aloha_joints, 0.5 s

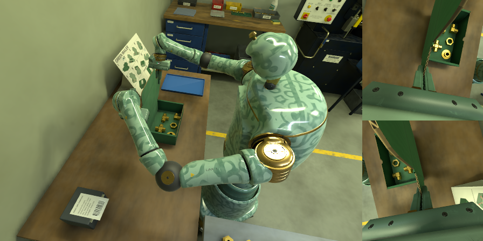R joints 77 42 -43 81 134 -133 -6, 570 -269 990, 1 36 -93, 100 -4 -1, 2. L joints 84 18 -56 77 121 -119 4, 575 49 988, -1 -37 -93, -100 0 0, 2. Torso joints 269. Base. Camera 345 559 1609, 6 -67 -74, -98 -16 7
[1.469, 0.313, -0.972, 1.351, 2.116, -2.073, 0.062, 0.02, 1.348, 0.735, -0.754, 1.410, 2.343, -2.317, -0.107, 0.02, 0.269, 0.000, 0.000, 0.000]

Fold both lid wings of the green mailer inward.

[1.489, 0.413, -1.115, 1.725, 1.866, -1.921, 0.932, 0.00, 1.249, 0.898, -0.761, 1.833, 2.063, -2.033, 0.601, 0.00, 0.269, 0.000, 0.000, 0.000]
